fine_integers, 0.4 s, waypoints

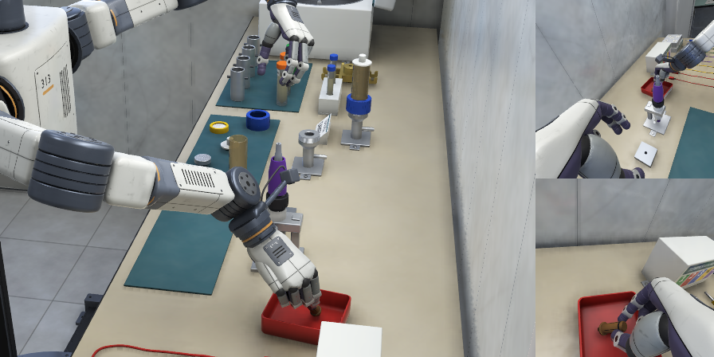R 627 -226 51, 24 24 -94, 71 -71 0, 4, tips 16 33 124, 16 58 126, 7 45 64, -10 43 57, -22 41 52. L 510 174 287, -26 -32 -91, -77 64 -1, 56, tips 16 -11 124, 24 -82 125, 6 -82 125, -10 -40 66, -21 -39 59. Camera 713 -1379 897, -12 87 -47, 99 15 2
62685,-22643,5065,-27433,-11392,-4801,364,1636,3264,12396,1611,5769,12559,686,4488,6447,-1026,4267,5730,-2169,4097,5211,51036,17436,28676,11640,-24934,2550,5566,1556,-1125,12436,2358,-8165,12536,632,-8218,12478,-972,-4027,6560,-2147,-3925,5904

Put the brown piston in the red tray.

61518,-23853,3219,-27433,-11393,-4784,0,1624,3773,12298,1699,5158,12367,686,4391,6567,-1032,4177,5790,-2125,4078,5253,51066,17438,28653,11641,-24931,2545,5576,1604,-1139,12424,2354,-8168,12533,635,-8201,12474,-983,-4030,6486,-2126,-3926,5908
